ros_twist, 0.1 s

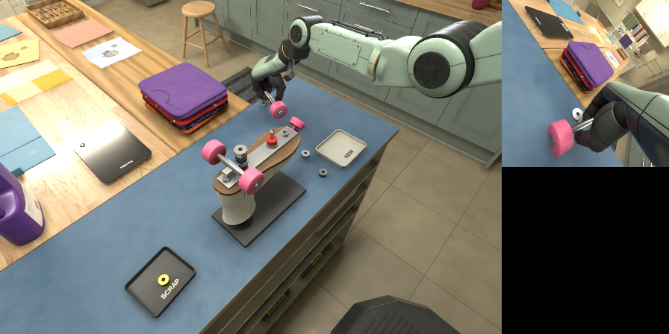R 819 -79 108, -3 -17 -99, 94 32 -8, 13, tips 20 33 148, 21 76 150, 8 54 76, -13 51 67. Camera 269 484 704, 49 -42 -76, -68 -74 -3

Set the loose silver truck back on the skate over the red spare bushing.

twist: {linear: {x: -0.009, y: -0.010, z: 0.083}, angular: {x: 0.00, y: 0.01, z: 0.09}}
gripper: {position: 0.000}
thumb: {thumb_x: 0.000, thumb_y: 0.000, thumb_z: 0.000}
index: {index_x: 0.000, index_y: 0.000, index_z: 0.000}
middle: {middle_x: 0.000, middle_y: 0.000, middle_z: 0.000}
ring: {ring_x: 0.000, ring_y: 0.000, ring_z: 0.000}
